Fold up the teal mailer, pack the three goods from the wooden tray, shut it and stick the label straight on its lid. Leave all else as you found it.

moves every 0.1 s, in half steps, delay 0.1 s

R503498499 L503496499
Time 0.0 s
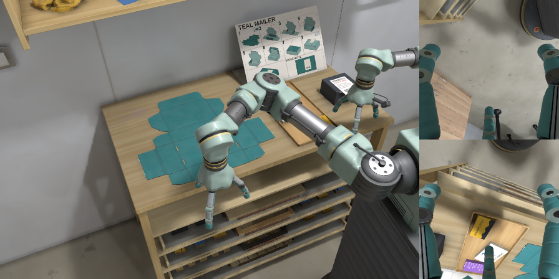C543 R618728521500600500402500479142t500418647i571541647m429541647e688671523 L492710420500600500598500521142t500582647i571459647m429459647e531660477

B500502501
B499508502
B497515504
B496523506
B495531508
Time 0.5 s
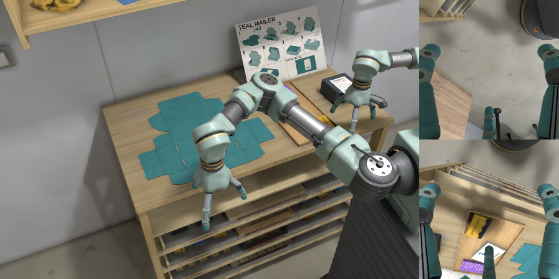C543 R614728520500600499402500478142t500418647i571541647m429541647e684671522 L489709417500600500598500522142t500582647i571459647m429459647e527660475

L495502494 B493538509
B492543510
B491548512
B490553514
B490557515
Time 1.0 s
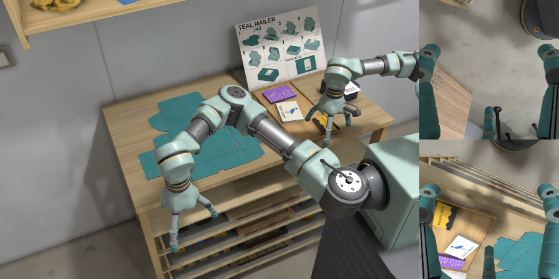C543 R584728507500600500404500474142t500418647i571541647m429541647e654671513 L464710400500600500596500526142t500582647i571459647m429459647e499660458

B490559515
B489561515
B488562516
B488562516
B489561516
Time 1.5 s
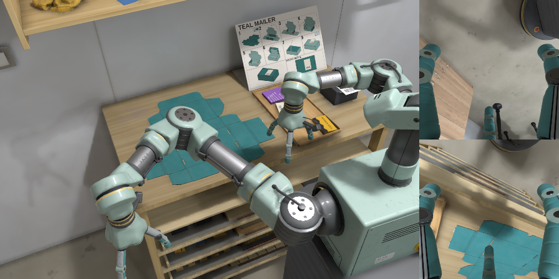C543 R551728492500600500405500469142t500418647i571541647m429541647e624671503 L437710378500600500595500532142t500582647i571459647m429459647e472660441

B490559515
B490556514
B491552513
B492547512
B492541510
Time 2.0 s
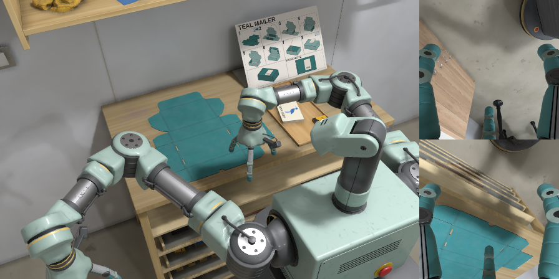C543 R515728473500600500407500463142t500418647i571541647m429541647e585671487 L408710352500600500593500537142t500582647i571459647m429459647e437660415

B493535509
B495528507
B497520505
B498513503
hold
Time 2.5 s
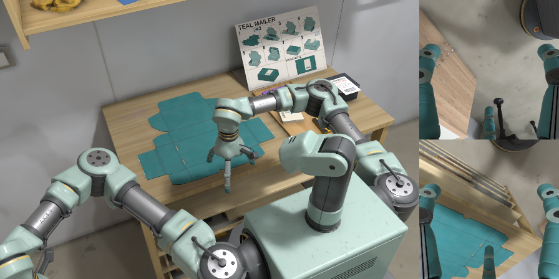C543 R502728464500600500408500461142t500418647i571541647m429541647e572671481 L397710342500600500592500539142t500582647i571459647m429459647e426660406

hold
hold
R503496497
hold
hold
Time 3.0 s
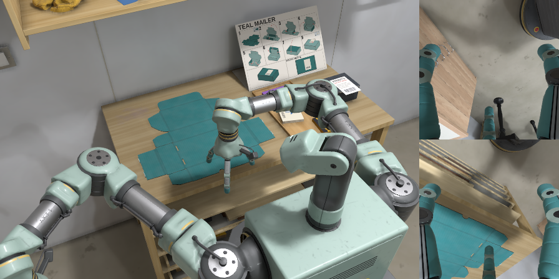C543 R502728464500600500408500461142t500418647i571541647m429541647e570671480 L398710342500600500592500539142t500582647i571459647m429459647e424660404

hold
hold
hold
hold
hold
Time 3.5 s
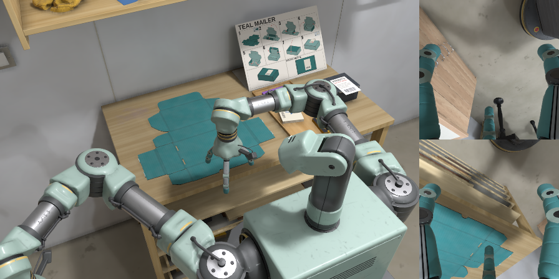C543 R501728464500600500408500461142t500418647i571541647m429541647e570671480 L397710341500600500592500539142t500582647i571459647m429459647e424660404

hold
hold
Rt500515506i493497503m506496503
Rt500547510i480490508m519489508
Rt500577503i459480510m539477510
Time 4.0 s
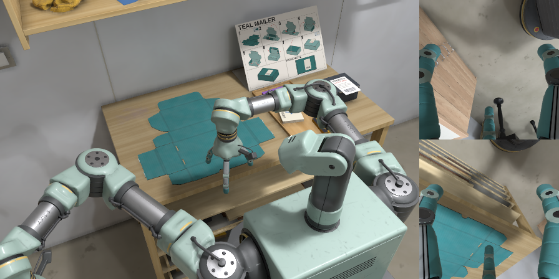C543 R501728464500600500408500461128t500435653i565538650m435537650e570671480 L397710341500600500592500539142t500582647i571459647m429459647e424660404

Rt500594481i450475506m548472506
Rt500572473i462482502m536479502
Rt500540478i479490499
Rm506496499
Rt500500501i496497498m505497498
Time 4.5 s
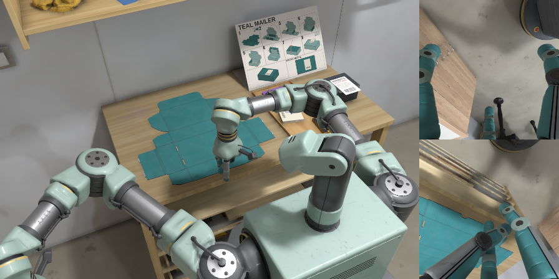C543 R501728464500600500408500461036t500532631i517515656m480511656e570671480 L397710341500600500592500539142t500582647i571459647m429459647e424660404

Rt500488508i494494487m508496487
Rt500478513i496493469m508496469
Rt500474512i503497459m500501460
Rt500478509m494504468
Rt500483507
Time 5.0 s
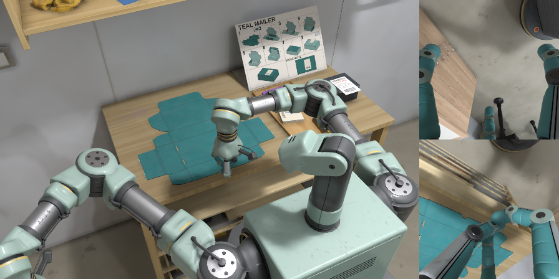C543 R501728464500600500408500461010t500509644i514507618m486507618e570671480 L397710341500600500592500539142t500582647i571459647m429459647e424660404

Rt500491503i502503491m498502490
Ri502502495m498501495
hold
Lt500485506i493503504m507504504
Lt500453511i476512509m523513509
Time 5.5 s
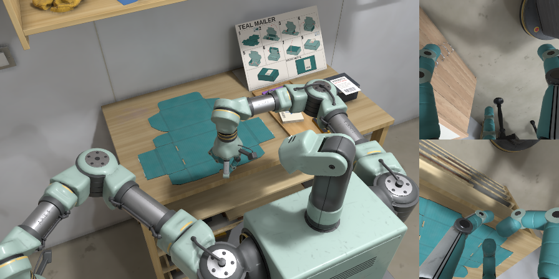C543 R501728464500600500408500461009t500500647i517510608m484509608e570671480 L397710341500600500592500539142t500579648i570459647m430459647e424660404

Lt500423503i456522510m542525510
Lt500406481i449525506m548529506
Lt500428474
hold
hold
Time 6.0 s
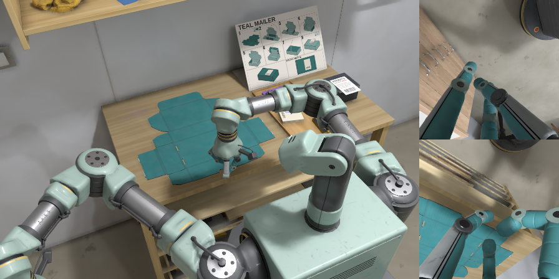C543 R501728464500600500408500461010t500500647i517510608m484509608e570671480 L397710341500600500592500539033t500471634i517485657m480490657e424660404

Lt500500499i492505496m505503497
Lt500510507i494506487m507503487
Lt500521512i500505467m504501468
Lt500525513i505501459m499499458
Lt500519508i509497468m493495465
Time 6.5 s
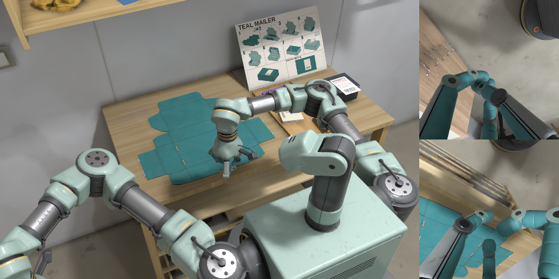C543 R501728464500600500408500461010t500500647i517510608m484509608e570671480 L397710341500600500592500539015t500478637i512495630m488496630e424660404

Lt500517508i504496481m495495478
Lt500508503i502497490m497496494
Lt500506502i503498496m498498498
hold
L503496499
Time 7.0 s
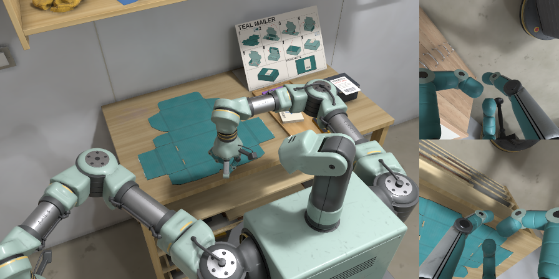C543 R501728464500600500408500461010t500500647i517510608m484509608e570671480 L397710341500600500592500539010t500499646i516491609m484490609e424660404

L503492499497500501500
L498488499495498503500
L496482501492496504500
L491478503491496503500e510512516
L488472505487494507500e511518518
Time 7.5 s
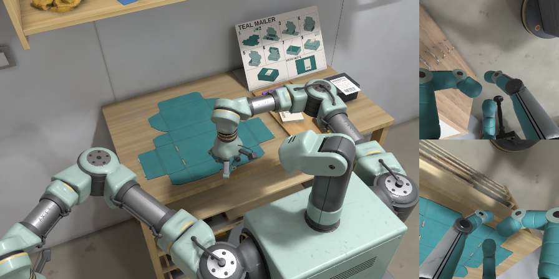C543 R501728464500600500408500461010t500500647i517510608m484509608e570671480 L396708342499600496591502541010t500500647i517490609m484490608e425661406

L486466506485494508500e512522521
L484458510482492509500e516522524
L483452515480492510500e520526529
L480446523477492512500e523530532
L480442529476490516500e523538532
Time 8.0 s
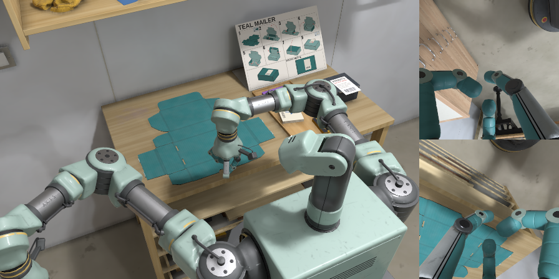C543 R501728464500600500408500461010t500500647i517510608m484509608e570671480 L392700344493598484589513544010t500500647i517490609m484490608e428665410

L478438537474490517500e528538536
L479434546471490520500e532540537
L480432557470490522500e537548541
L483432568469490526500e538554539
L487432582468492528500e544558541
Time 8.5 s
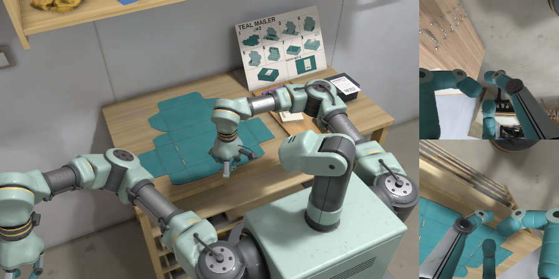C543 R501728464500600500408500461010t500500647i517510608m484509608e570671480 L387689351484593466583531546010t500500647i517490609m484490608e432671416

L493434594468492530500e548562540
L499438609467494532500e553566540
L508442622468494536500e559568539
L516450637467498538500e562574536
L527458649468500540500e569578534
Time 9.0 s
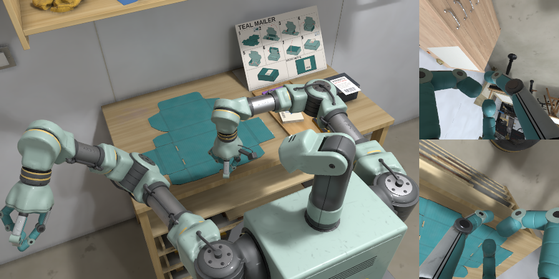C543 R501728464500600500408500461010t500500647i517510608m484509608e570671480 L386675374466575443570561538010t500500647i517490609m484490608e444686425

L540470659470502543500e574578532
L554484670473506546500e578582526
L560500682476510549500e582588519
L551524698481520553500e579590510
L521558720493536556500e565590499
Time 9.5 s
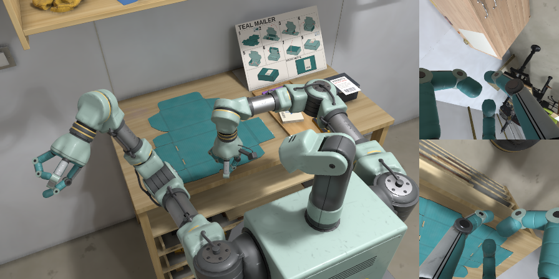C543 R501728464500600500408500461010t500500647i517510608m484509608e570671480 L393672409443548434547585521010t500500647i517490609m484490608e459703430

L481586733508550555500e542584486
L455588723519558552500e517570478
L449562696526558552500e499552477
L462524668527558555500e492540479
L480488651524558558500e490532480
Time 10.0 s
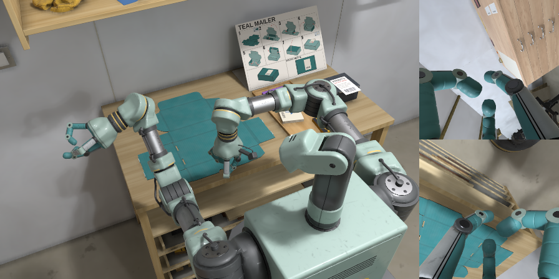C543 R501728464500600500408500461010t500500647i517510608m484509608e570671480 L386685452410524463519597518010t500500647i517490609m484490608e463717427

L501466645521560561500e490530480
L522454645519562560500e490528480
L541456649515566559500e491526482
L559462653509570557500e490526480
L570472652504572554500e488526477
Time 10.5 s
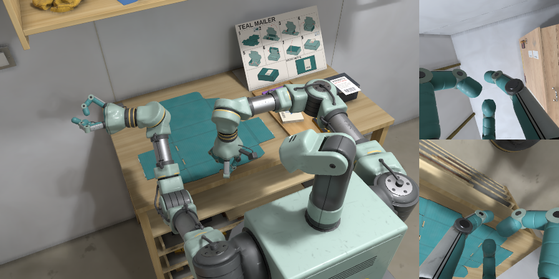C543 R501728464500600500408500461010t500500647i517510608m484509608e570671480 L389678480400492500492596527010t500500647i517490609m484490608e463722424

L577482644497572549500e484522478
L570494631488568544500e481518479
L555500614479562541500e475514480
L534504592473554540500e469508478
L516504574468548540500e465504478
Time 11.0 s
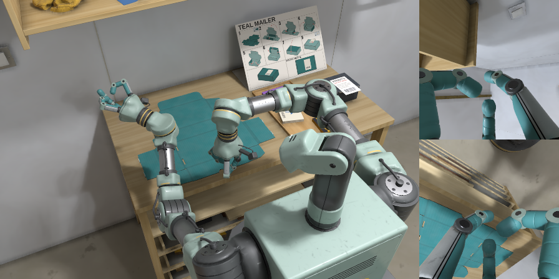C543 R501728464500600500408500461010t500500647i517510608m484509608e570671480 L402676509417464544476592530010t500500647i517490609m484490608e460726419

L505502558466542542500e462500480
L500502548465538544500e460496481
L506502542469536545500e462494482
L523498541474540542500e462488486
L546490542479548540500e465480491
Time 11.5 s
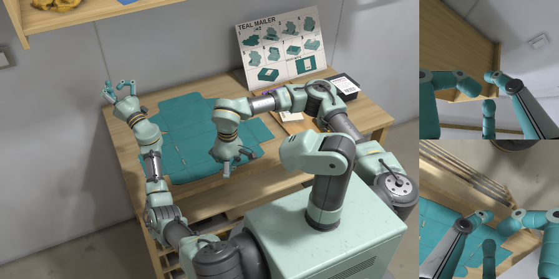C543 R501728464500600500408500461010t500500647i517510608m484509608e570671480 L405678523448458574455587518010t500500647i517490609m484490608e452727414

L575484547483556533500e467472498
L601482551485564527500e469462505
L624488552481572519500e472456510
L634500548475574513500e474450515
L634518542465572506500e478448516
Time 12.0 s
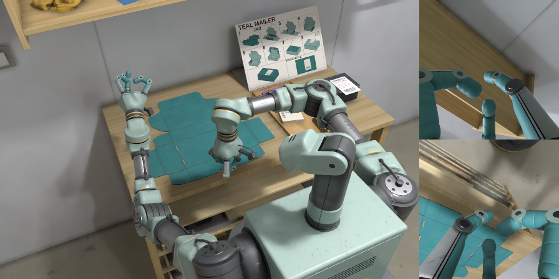C543 R501728464500600500408500461010t500500647i517510608m484509608e570671480 L425677534492462592450581530010t500500647i517490609m484490608e446721414

L623536530456566501500e480446517
L610552518446560498500e481446515
L591564505440552498500e481444513
L571574495436544497500e481444513
L552582487432534497500e485444514
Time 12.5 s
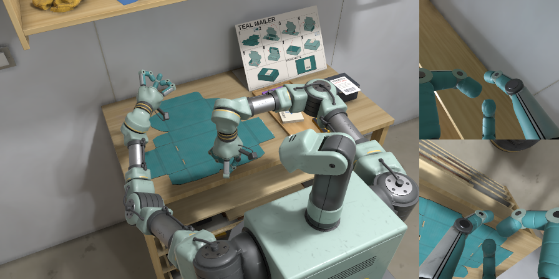C543 R501728464500600500408500461010t500500647i517510608m484509608e570671480 L446687539528491595460590521010t500500647i517490609m484490608e442713416

L534588479428524503500e486442512
L519592472427516513500e488438513
L503588470433508525500
L486578471444504539500
L472564475458502548500
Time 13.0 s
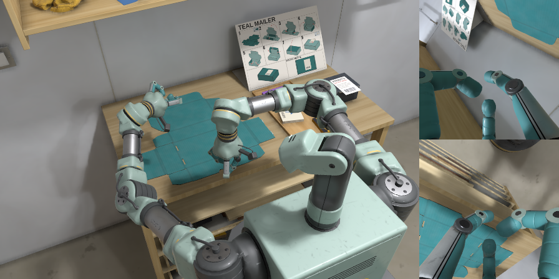C543 R501728464500600500408500461010t500500647i517510608m484509608e570671480 L451708535539540583453586481010t500500647i517490609m484490608e437700417

L465552478469504553500
L459542479474504555500
L454532479477504554500
L450524480480502550500
L448518479481502547500
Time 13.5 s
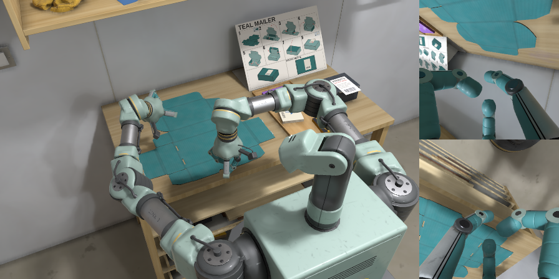C543 R501728464500600500408500461010t500500647i517510608m484509608e570671480 L442718531521566572426559468010t500500647i517490609m484490608e436691418

L448514479484502543500
L450510480486500539500
L452506481487500536500
L455500482488500532500e508470509
L458498481489500528500e505470510
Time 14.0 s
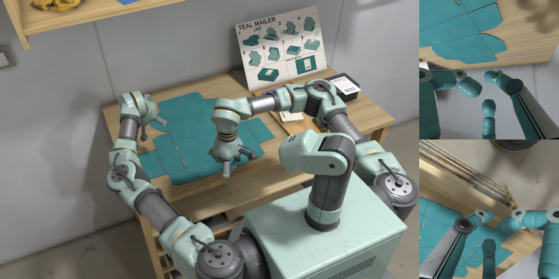C543 R501728464500600500408500461010t500500647i517510608m484509608e570671480 L430721527503576565413534464010t500500647i517490609m484490608e435685419

L464496482490500524500
L469496484492498520500
L475496486493498517500
L483496488494500513500
L488496492
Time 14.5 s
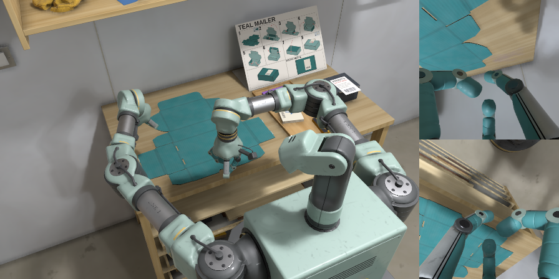C543 R501728464500600500408500461010t500500647i517510608m484509608e570671480 L423721525492579560410519462010t500500647i517490609m484490608e435681419

hold
L501496496499500502500
hold
hold
hold
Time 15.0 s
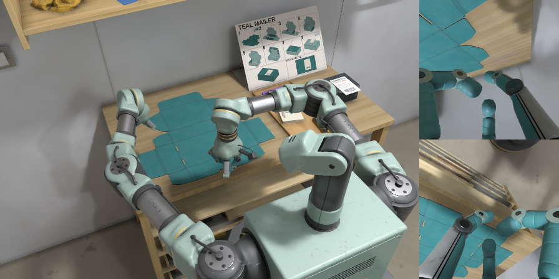C543 R501728464500600500408500461010t500500647i517510608m484509608e570671480 L422721524490580559409517462010t500500647i517490609m484490608e435681419

hold
hold
L504494495
L506494494
hold
L506494494
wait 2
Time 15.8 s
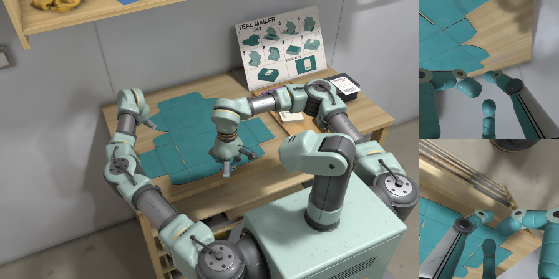C543 R501728464500600500408500461010t500500647i517510608m484509608e570671480 L423721524490580560409518462010t500500647i517490609m484490608e435680418

hold
R510494541506500506500
R518492583512502510500
R524488619517502514500
R528488630519502514500
R527488634521502515500
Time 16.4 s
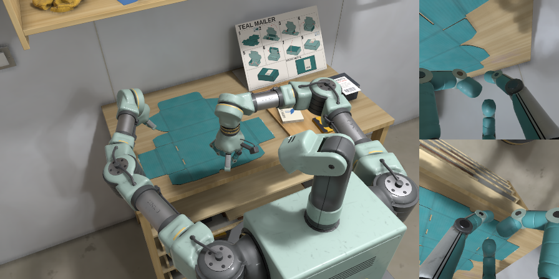C543 R503727477495600506408498461010t500500647i517510608m484509608e577670481 L423721524490580559409518462010t500500647i517490609m484490608e435680418

R527488634521502515500
R525488636520502517500
R526488636520502517500
R527488634520502517500
R527488634521502515500
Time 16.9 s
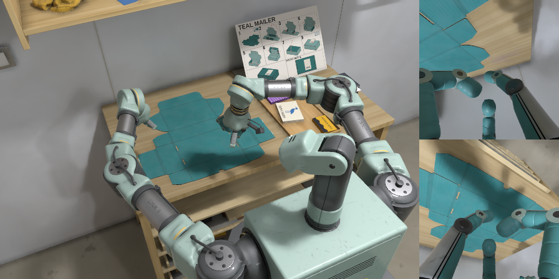C543 R507725505485597518408493462010t500500647i517510608m484509608e587671483 L423721524490580559409517462010t500500647i517490609m484490608e435680418

R527486634521504515500
R525488634522504515500
R525488634522502515500
R525488634522502515500
R525488634520502517500
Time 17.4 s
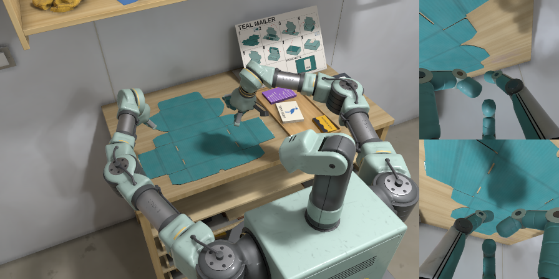C543 R512723532475592532408488462010t500500647i517510608m484509608e590675483 L423721524490580559409517462010t500500647i517490609m484490608e435680418

R525488634520502517500
R525490634520502517500
R523488627521502515500
R519492592515502511500
hold
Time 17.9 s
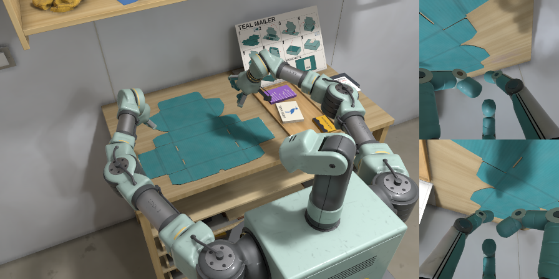C543 R516721560466584543409483461010t500500647i517510608m484509608e584678483 L423721524490580559409517462010t500500647i517490609m484490608e434680418

hold
hold
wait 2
L501498496
hold
R502496494
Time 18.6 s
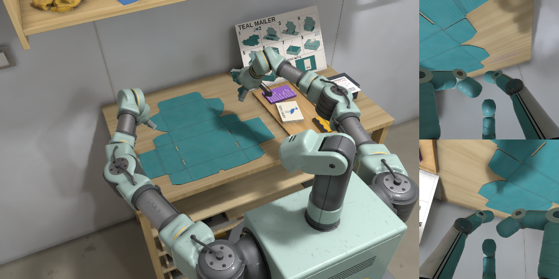C543 R516721564465582546409482461010t500500647i517510608m484509608e583679483 L423721524490580559409517462010t500500647i517490609m484490608e434680418

R503494490
hold
hold
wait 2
L501498496
R502508494e486512498 L501508496e512512510
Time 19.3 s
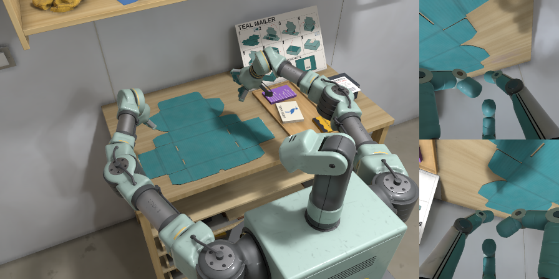C543 R517720564465582546409482461010t500500647i517510608m484509608e584679483 L423721524490580559409517462010t500500647i517490609m484490608e434680418

R502524494e486528498 L504526495e510530509
R502546494e486548498 L504546495e510550507
R501558496e486558498 L503558497e510560507
R501562496e486562498 L501560496e508560507
R501556496e486562498 L501556496e510560507
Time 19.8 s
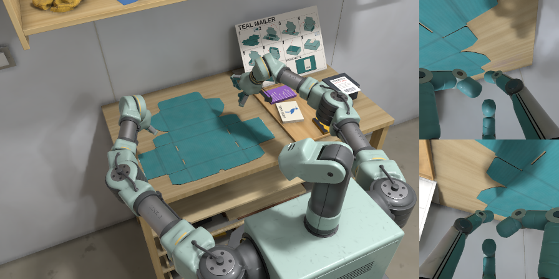C543 R517729564465582545409482461010t500500647i517510608m484509608e584687483 L423730524490580559409517462010t500500647i517490609m484490608e434689418

R503542497e486552498 L501540496e510550509
L501520496
hold
hold
hold
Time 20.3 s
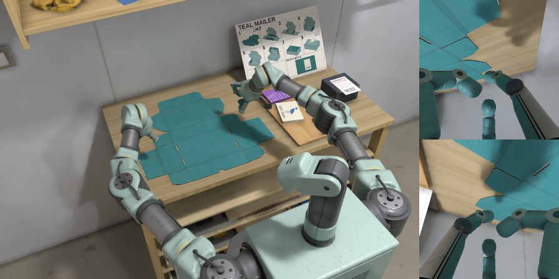C543 R517735564465582546409482461010t500500647i517510608m484509608e584693483 L423735524490580560409517462010t500500647i517490609m484490608e434695418

R502498494
hold
hold
R510540503 L511540504
R515584511500502500500 L519582512
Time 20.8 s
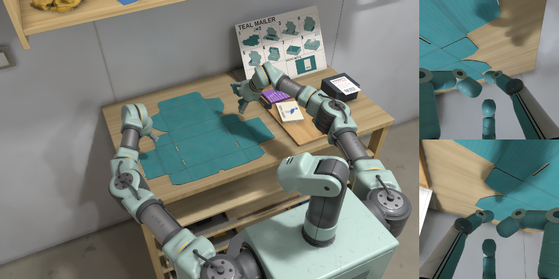C543 R517736564465582546409482461010t500500647i517510608m484509608e584693483 L423736524490580560409517462010t500500647i517490609m484490608e435695418

R521620515 L526618519
R520628517503502499500 L527626521
R518606510 L521606513
R512576502 L513576504502500501500
R506542495 L508542496
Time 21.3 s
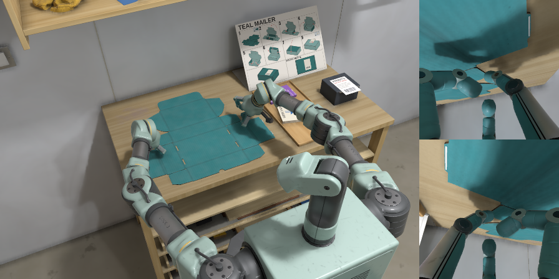C543 R520757567466582546409483462010t500500647i517510608m484509608e582704482 L427757528490580559409517462010t500500647i517490609m484490608e440706422

R502518492500500500500
hold
Rt500497502 Lt500504502
Rt500496503
Lt500506503
